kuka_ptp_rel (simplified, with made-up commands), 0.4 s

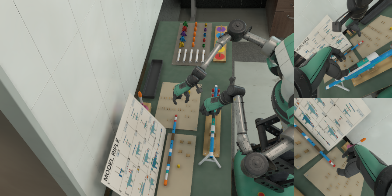R joints 115 37 -115 97 -111 52 -119, 594 -99 943, 0 0 -100, 99 17 0, 27, tips 15 18 125, 15 76 126, 6 44 74, -10 40 66, -21 39 60. L joints 82 38 -64 127 54 -99 69, 438 43 1020, -1 -1 -100, -99 15 0, 35, tips 15 -21 124, 23 -71 125, 6 -71 125, -9 -40 62, -21 -38 58. Torso joints 238. Base. Camera 540 981 2188, 15 -66 -74, -99 -9 -12

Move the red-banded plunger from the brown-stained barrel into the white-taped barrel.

R: PTP_REL {A1 -8.46, A2 -8.57, A3 -1.80, A4 -10.09, A5 -8.30, A6 1.27, A7 14.81}
R: GRIP(16.7)
R: SET_thumb({thumb_x 0.9, thumb_y 4.3, thumb_z -1.0})
R: SET_index({index_x 1.1, index_y -8.6, index_z -1.2})
R: SET_middle({middle_x 0.1, middle_y -0.3, middle_z -2.4})
R: SET_little({little_x -0.3, little_y 1.0, little_z -1.0})
L: PTP_REL {A1 -3.97, A2 7.23, A3 0.82, A4 -5.31, A5 -1.28, A6 9.08, A7 -9.07}
L: GRIP(36.2)
L: SET_ring({ring_x 0.1, ring_y 0.1, ring_z 3.0})
L: SET_little({little_x -0.3, little_y -0.9, little_z 0.7})
